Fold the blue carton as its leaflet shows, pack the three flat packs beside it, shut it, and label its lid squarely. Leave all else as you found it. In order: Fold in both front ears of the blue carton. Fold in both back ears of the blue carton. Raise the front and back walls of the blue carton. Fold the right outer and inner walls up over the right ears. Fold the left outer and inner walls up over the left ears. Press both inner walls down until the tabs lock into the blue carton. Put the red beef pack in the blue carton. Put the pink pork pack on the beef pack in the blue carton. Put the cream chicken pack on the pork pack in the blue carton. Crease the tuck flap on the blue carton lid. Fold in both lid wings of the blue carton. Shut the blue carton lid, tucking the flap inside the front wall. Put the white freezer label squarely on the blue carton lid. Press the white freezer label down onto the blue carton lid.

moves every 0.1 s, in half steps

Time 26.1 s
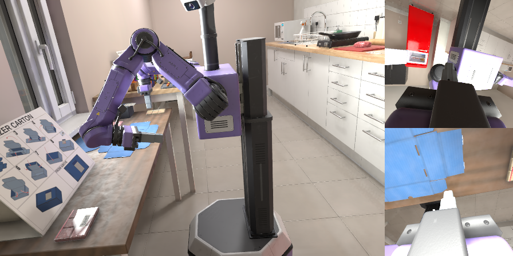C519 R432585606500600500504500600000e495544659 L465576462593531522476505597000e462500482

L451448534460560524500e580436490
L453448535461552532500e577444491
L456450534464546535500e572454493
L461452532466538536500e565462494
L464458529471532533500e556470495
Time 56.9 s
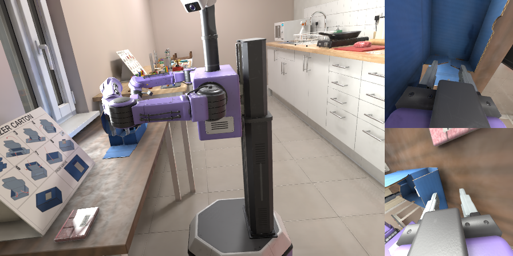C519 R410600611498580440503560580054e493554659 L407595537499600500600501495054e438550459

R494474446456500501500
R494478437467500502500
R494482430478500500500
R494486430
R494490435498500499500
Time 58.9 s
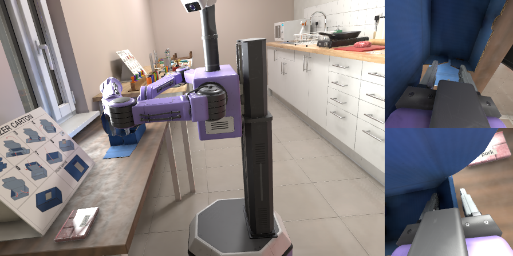C519 R401603588435576505505498600055e483552654 L407595537499600501600501496053e438550459

R491504527518498525500
hold
hold
hold
hold
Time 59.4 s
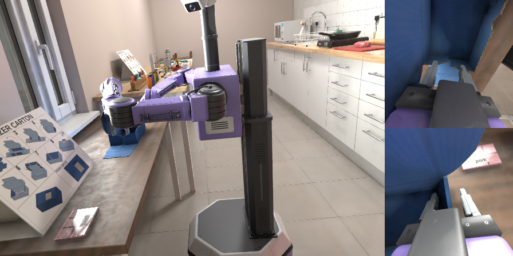C519 R401603591429570509504492600055e485553655 L407595537499600501600501496053e438550459

hold
R497502503501500498460
R497502503501500498460
R497500501500500500460
R496500505502500501485
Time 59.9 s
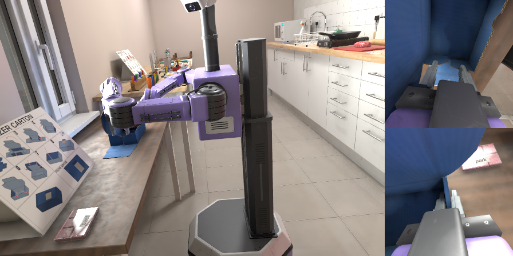C519 R401603591430571508504492600015e485553655 L407595537499600501600501496053e438550459

hold
R497504503
R497504503502502501500
R497502501498504499500
R496500500496504500500
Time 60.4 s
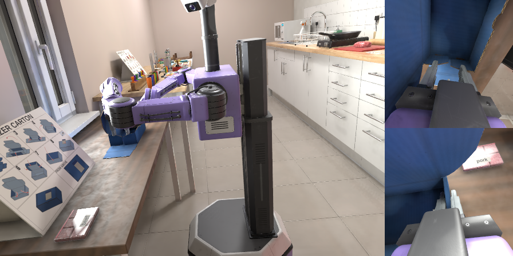C519 R401603590429571506503495600013e486553656 L407595537499600501600501495053e438550459

R496498498494504500500
hold
hold
hold
R497502501500502500500
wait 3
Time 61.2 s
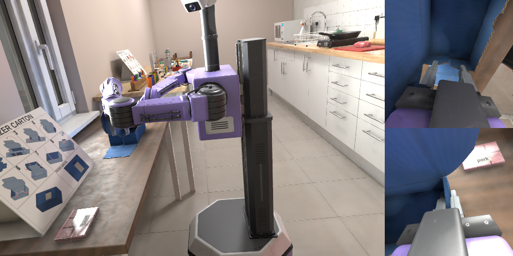C519 R401603590429571504503498600013e487553656 L407595537499600500600501495053e438550459

R497506503502502501508
R497510503
R497514503
R497518501
R497522501503502499508
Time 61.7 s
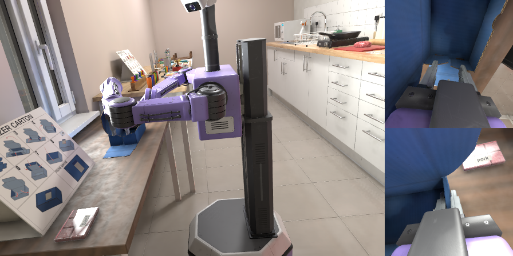C519 R401604590429570504503497600014e487553656 L407595537499600501600501495053e438550459

R497526501
R497530501
R496530500500502500508
hold
hold
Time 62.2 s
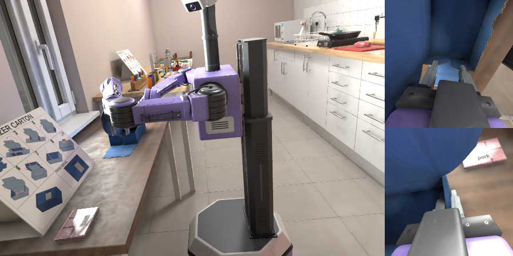C519 R401605590431572504503498600014e486553656 L407595537499600501600501496053e438550459

R496522500
R495520502
hold
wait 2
L507486483498490499500
R494518500 L513458464498476499500e508464464
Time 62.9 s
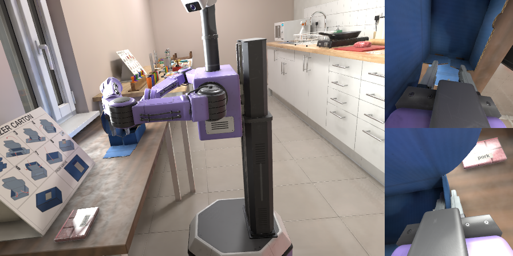C519 R401605590431572504503498600014e486553656 L408595536499600500600501498054e438550459

L516452435499454497500e515456437
R494518500502502505500 L512460412501436498500e522460416
L509482400501422498500e528466406
L505494398501416498500e532472407
L499504407499414497500e534476419
